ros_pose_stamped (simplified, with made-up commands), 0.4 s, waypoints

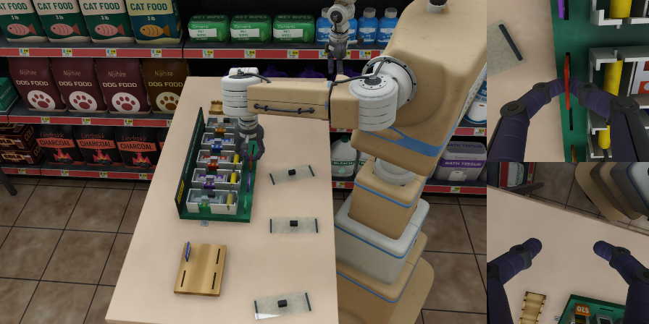R 325 -189 177, 0 0 -100, -71 71 0, 54, tips 0 -36 146, 0 35 146. L 407 206 62, -1 1 -100, 87 50 0, 0, tips 0 7 145, 0 -7 146. Base. Camera -189 956 1051, 44 -53 -72, -80 -59 -6
right_pose: {position: {x: 0.3253, y: -0.1891, z: 0.1770}, orientation: {x: 0.381, y: -0.924, z: -0.002, w: 0.001}}
right_gripper: {position: 0.0539}
right_thumb: {thumb_x: 0.0000, thumb_y: -0.0356, thumb_z: 0.1458}
right_index: {index_x: 0.0000, index_y: 0.0349, index_z: 0.1464}
left_pose: {position: {x: 0.4066, y: 0.2061, z: 0.0621}, orientation: {x: -0.500, y: -0.866, z: -0.002, w: 0.004}}
left_gripper: {position: 0.0000}
left_thumb: {thumb_x: 0.0000, thumb_y: 0.0069, thumb_z: 0.1454}
left_index: {index_x: 0.0000, index_y: -0.0074, index_z: 0.1460}
base: {forward: 0.0000, left: 0.0000, turn_left: 0.000}

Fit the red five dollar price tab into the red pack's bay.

right_pose: {position: {x: 0.3255, y: -0.1890, z: 0.1768}, orientation: {x: 0.377, y: -0.926, z: 0.000, w: 0.001}}
right_gripper: {position: 0.0541}
right_thumb: {thumb_x: 0.0000, thumb_y: -0.0351, thumb_z: 0.1458}
right_index: {index_x: 0.0000, index_y: 0.0357, index_z: 0.1464}
left_pose: {position: {x: 0.4083, y: 0.2073, z: 0.0621}, orientation: {x: -0.502, y: -0.865, z: 0.001, w: 0.001}}
left_thumb: {thumb_x: 0.0000, thumb_y: -0.0083, thumb_z: 0.1375}
left_index: {index_x: 0.0000, index_y: 0.0148, index_z: 0.1333}
